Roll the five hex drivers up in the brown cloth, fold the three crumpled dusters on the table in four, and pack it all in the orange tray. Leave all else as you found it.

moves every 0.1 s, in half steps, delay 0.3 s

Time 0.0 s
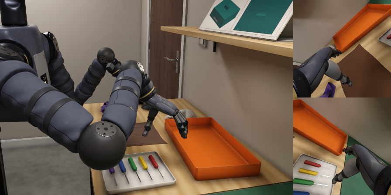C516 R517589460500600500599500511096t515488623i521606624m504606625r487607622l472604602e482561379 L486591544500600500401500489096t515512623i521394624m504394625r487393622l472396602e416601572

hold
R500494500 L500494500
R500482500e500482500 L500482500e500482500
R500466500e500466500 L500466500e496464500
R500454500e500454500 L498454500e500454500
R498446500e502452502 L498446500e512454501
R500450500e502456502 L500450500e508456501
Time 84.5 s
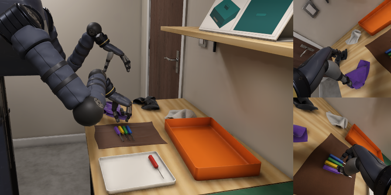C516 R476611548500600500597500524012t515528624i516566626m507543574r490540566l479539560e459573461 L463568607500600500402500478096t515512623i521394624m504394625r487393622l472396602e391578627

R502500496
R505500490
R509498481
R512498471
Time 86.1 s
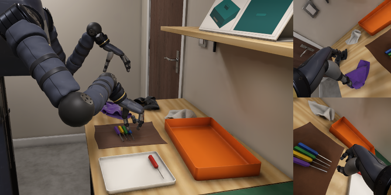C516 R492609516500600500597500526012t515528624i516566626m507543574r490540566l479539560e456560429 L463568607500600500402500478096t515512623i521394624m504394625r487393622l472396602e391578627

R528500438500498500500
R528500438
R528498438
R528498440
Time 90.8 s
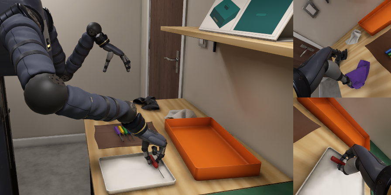C516 R510624479500600500596500529004t515533624i516560625m507544565r490541558l479540552e446544409 L463568607500600500402500478096t515512623i521394624m504394625r487393622l472396602e391578627

R500478500r499501499
R500480500
R500484500
hold
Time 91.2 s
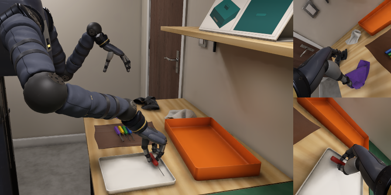C516 R510621478500600500596500529005t515533624i516560625m506545563r490542556l478541551e446543408 L463568607500600500402500478096t515512623i521394624m504394625r487393622l472396602e391578627

hold
hold
R500498502
R500492506
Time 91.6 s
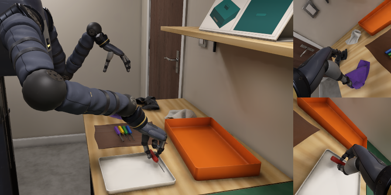C516 R510618479500600500596500529005t515533624i516560625m506545563r489542556l478541551e446542407 L463568607500600500402500478096t515512623i521394624m504394625r487393622l472396602e391578627

R499484512
R499478518
R496472526
R494468534
R491470543500500504500
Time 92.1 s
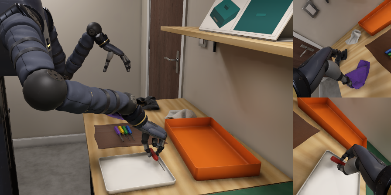C516 R510616480500600500596500529005t515533624i516560625m506545563r489542556l478541551e447542408 L463568607500600500402500478096t515512623i521394624m504394625r487393622l472396602e391578627

R486478551497500508500
R480486555497502510500
R478492559497502512500e533520538
R476496560497500512500e535520543
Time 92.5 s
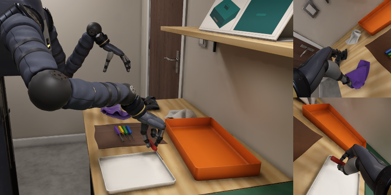C516 R508610488498600500596502529005t515533624i516560625m506545563r489542556l478541551e450544411 L463568607500600500402500478096t515512623i521394624m504394625r487393622l472396602e391578627

R476498560495500512500
R476498562497500512500
R476498562497502512500
R476498560497502512500
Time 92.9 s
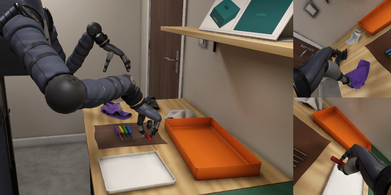C516 R503608500490599497596510528005t515533624i516560625m506545563r489542556l478541551e457549420 L463568607500600500402500478096t515512623i521394624m504394625r487393622l472396602e391578627

R476498560497500512500
R476498560497500512500
R476498560497502512500e528514560
R476498560495502512500
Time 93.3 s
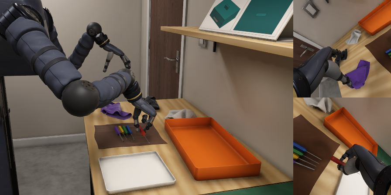C516 R497608513481598495594519526005t515533624i516560625m506545563r489542556l478541551e463554432 L463568607500600500402500478096t515512623i521394624m504394625r487393622l472396602e391578627

R476498560495500512500
R474498560497500512500
R476498560497502512500
R476498560497502512500
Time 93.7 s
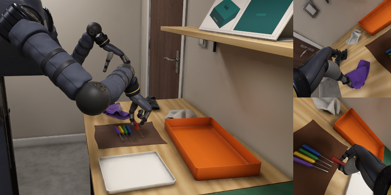C516 R492607526473596492593528525005t515533624i516560625m506545563r489542556l478541551e468557445 L463568607500600500402500478096t515512623i521394624m504394625r487393622l472396602e391578627

R476498560497500512500
R478500559497500512500
R478504553497502512500
R485516539e501504540
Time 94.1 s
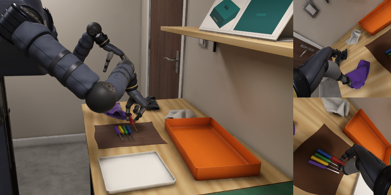C516 R486607539464593490590537523005t515533624i516560625m506545563r489542556l478541551e470560459 L463568607500600500402500478096t515512623i521394624m504394625r487393622l472396602e391578627

R492528522500500504500
R497532508
R500530502
R500522500
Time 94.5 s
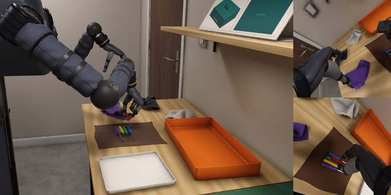C516 R482609549458590489587543522005t515533624i516560625m506545563r489542556l478541551e470561468 L463568607500600500402500478096t515512623i521394624m504394625r487393622l472396602e391578627

R500514500
hold
hold
hold
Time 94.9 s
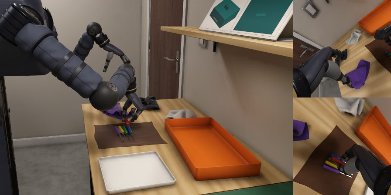C516 R481615550457590489587544522005t515533624i516560625m506545563r489542556l478541551e469563469 L463568607500600500402500478096t515512623i521394624m504394625r487393622l472396602e391578627

R498500498500500496500
R498502500503500492500
R496504500503500488500i501491498r500501500
R494504498503500484500
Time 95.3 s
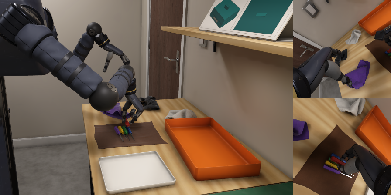C516 R482615550458590489587544522005t515533624i516560625m506545563r489542556l478541551e469563468 L463568607500600500402500478096t515512623i521394624m504394625r487393622l472396602e391578627

R494504498505500482500
R492506499505500480500i502489497
R492506497505500480500
R494506498505500480500
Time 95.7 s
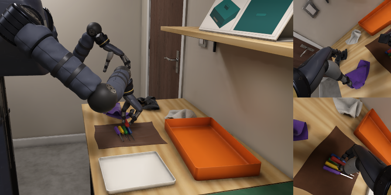C516 R481616549467594491591535523004t515534624i515561626m506545563r490543556l478541551e468564466 L463568607500600500402500478096t515512623i521394624m504394625r487393622l472396602e391578627

R494506498505500480500
R492508499503500480500
R494508498503500482500
R494506498505500482500e494504494
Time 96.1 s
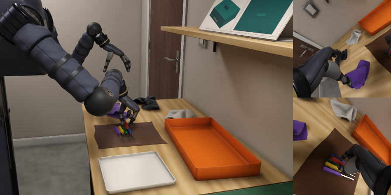C516 R480617549481598495595520524004t515534624i516561626m506545563r490543556l478541551e465566463 L463568607500600500402500478096t515512623i521394624m504394625r487393622l472396602e391578627

R496504498503500486500
R496502500503500490500
R498502500
hold
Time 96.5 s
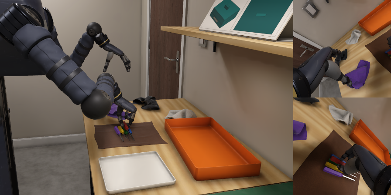C516 R479619549494600499597506525004t515534624i516561626m506545563r490543556l478541551e464568462 L463568607500600500402500478096t515512623i521394624m504394625r487393622l472396602e391578627

hold
hold
Rt501506498i501494498
Rt500499500i500499500
